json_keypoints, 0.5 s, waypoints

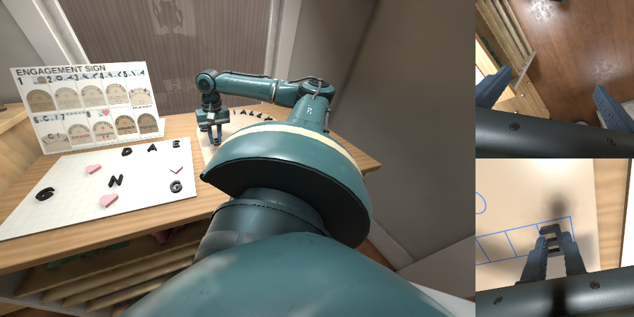R 299 -545 856, -1 -1 -100, 80 60 -1, 21. L 378 175 1136, 0 0 -100, 0 100 0, 110. Base. Head -72 40. Camera 56 -81 1196, 24 -73 -64, -95 -31 0
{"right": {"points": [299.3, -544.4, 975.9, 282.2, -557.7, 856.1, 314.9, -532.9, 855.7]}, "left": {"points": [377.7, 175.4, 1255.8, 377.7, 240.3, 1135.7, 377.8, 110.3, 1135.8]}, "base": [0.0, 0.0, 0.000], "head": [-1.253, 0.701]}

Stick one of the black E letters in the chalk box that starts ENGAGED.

{"right": {"points": [305.9, -544.5, 964.5, 295.8, -551.0, 844.7, 311.7, -538.9, 844.3]}, "left": {"points": [377.9, 175.5, 1255.6, 377.9, 240.5, 1135.6, 378.0, 110.5, 1135.7]}, "base": [-0.1, -0.2, 0.000]}
